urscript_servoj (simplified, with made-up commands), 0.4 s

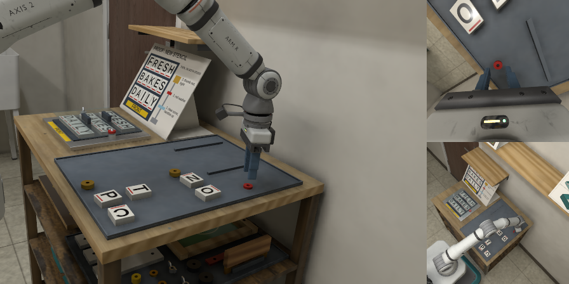R joints 14 56 74 0 50 -164, 700 -164 53, 0 0 -100, 51 86 0, 34. Torso joints 546. Base. Camera 72 -747 434, 61 71 -35, 78 -62 9
servoj([0.2499, 0.9816, 1.2926, -0.0013, 0.8660, -2.8558])
rq_move(176)
set_torso([0.546])
set_base([0.000, 0.000, 0.0000])

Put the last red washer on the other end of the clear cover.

servoj([0.2492, 0.9975, 1.2876, -0.0025, 0.8542, -2.8540])
